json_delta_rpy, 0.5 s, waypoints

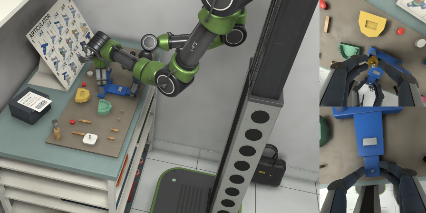R 396 -97 889, 21 1 -98, 1 -100 -1, 28, tips 0 -23 145, 12 22 145, -12 22 145. L 527 -46 963, -1 2 -100, 37 -93 -2, 21, tips 0 21 145, 12 -19 146, -12 -17 145. Base. Camera 102 1089 1947, 10 -72 -68, -97 -21 8

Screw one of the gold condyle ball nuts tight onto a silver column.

{"right": {"position": {"x": 0.0, "y": 0.3, "z": -0.1}, "rotation": {"roll": -0.1, "pitch": 0.0, "yaw": 0.1}, "grip": 0.10, "thumb": {"thumb_x": 0.0, "thumb_y": 23.9, "thumb_z": -9.0}, "index": {"index_x": 0.0, "index_y": -19.4, "index_z": -7.1}, "middle": {"middle_x": 0.0, "middle_y": -19.6, "middle_z": -7.1}}, "left": {"position": {"x": 0.7, "y": -1.2, "z": 0.6}, "rotation": {"roll": -0.8, "pitch": -0.6, "yaw": 10.1}, "grip": 0.10, "thumb": {"thumb_x": 0.0, "thumb_y": -6.4, "thumb_z": -2.1}, "index": {"index_x": 0.0, "index_y": 4.8, "index_z": -1.0}, "middle": {"middle_x": 0.0, "middle_y": 4.6, "middle_z": -0.9}}, "base": {"forward": 0.0, "left": 0.1, "turn_left": 0.0}}
